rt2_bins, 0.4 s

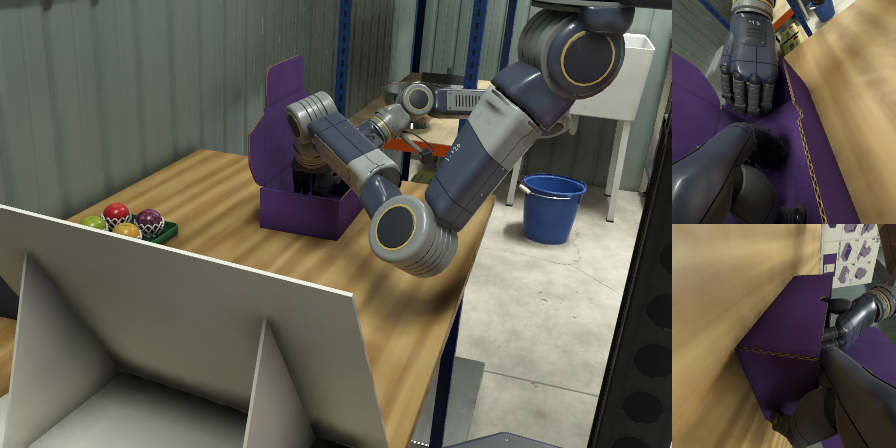R 520 -122 812, 73 5 -68, -8 100 0, 14, tips 14 33 123, 21 61 124, 4 61 125, -12 62 122, -27 62 109. L 482 17 797, 5 1 -100, -29 96 -1, 59, tips 14 -10 124, 21 -85 125, 4 -84 125, -13 -85 122, -27 -87 109. Base. Camera 30 1141 1280, 32 -87 -38, -93 -37 6

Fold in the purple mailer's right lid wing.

0 116 124 171 132 133 128 189 129 128 128 128 129 129 128 130 128 128 128 127 128 129 128 127 129 126 128 128 128 98 128 128 128 128 128 128 128 128 128 128 128 128 128 128 128 128 128 128
